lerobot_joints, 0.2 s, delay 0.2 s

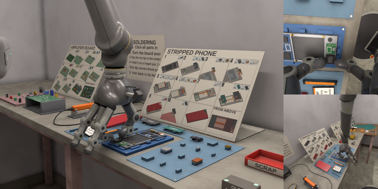R joints -48 47 -30 129 63 26 109, 426 131 21, 0 0 -100, -92 -38 0, 20, tips 0 -24 158, 30 113 167, 0 19 160, -30 116 164. Torso joints 831. Base. Camera 204 -671 308, 35 92 -19, 94 -35 0
{"j1.pos": -47.6, "j2.pos": 46.6, "j3.pos": -29.7, "j4.pos": 129.2, "j5.pos": 63.2, "j6.pos": 26.3, "j7.pos": 108.9, "grip.pos": 13, "thumb_x.pos": 0.0, "thumb_y.pos": -23.8, "thumb_z.pos": 157.6, "index_x.pos": 30.3, "index_y.pos": 113.1, "index_z.pos": 166.7, "middle_x.pos": 0.0, "middle_y.pos": 19.5, "middle_z.pos": 159.6, "ring_x.pos": -30.3, "ring_y.pos": 116.3, "ring_z.pos": 163.6, "t1.pos": 831.1, "forward.pos": 0.0, "left.pos": 0.0, "turn_left.pos": 0.0}

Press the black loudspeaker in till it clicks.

{"j1.pos": -51.0, "j2.pos": 48.6, "j3.pos": -34.0, "j4.pos": 128.1, "j5.pos": 52.4, "j6.pos": 34.3, "j7.pos": 115.3, "grip.pos": 14, "thumb_x.pos": 0.0, "thumb_y.pos": -23.8, "thumb_z.pos": 158.6, "index_x.pos": 30.3, "index_y.pos": 122.7, "index_z.pos": 159.1, "middle_x.pos": 0.0, "middle_y.pos": 20.1, "middle_z.pos": 159.1, "ring_x.pos": -30.3, "ring_y.pos": 123.3, "ring_z.pos": 158.5, "t1.pos": 831.1, "forward.pos": 0.0, "left.pos": 0.0, "turn_left.pos": 0.0}
